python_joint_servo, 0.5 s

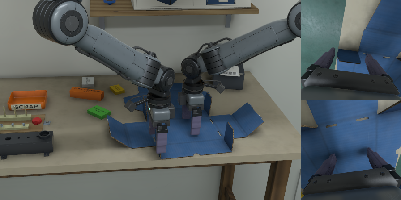R joints -10 7 -52 74 8 -61 -45, 181 -24 25, 0 0 -100, -100 0 0, 94. L joints -22 25 -57 91 11 -58 -39, 73 112 44, 0 0 -100, 100 -1 0, 94. Torso joints 728. Base. Camera -969 351 746, 87 -18 -47, -19 -98 2
right.servo_j([-0.180, 0.126, -0.907, 1.284, 0.133, -1.070, -0.779])
right.gripper.move(0.094)
left.servo_j([-0.384, 0.443, -0.999, 1.585, 0.191, -1.008, -0.682])
left.gripper.move(0.094)
torso.move(0.728)
base.move(0.000, 0.000, 0.000)

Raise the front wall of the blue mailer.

right.servo_j([-0.186, 0.111, -0.891, 1.258, 0.149, -1.050, -0.809])
left.servo_j([-0.385, 0.441, -0.997, 1.580, 0.189, -1.002, -0.680])
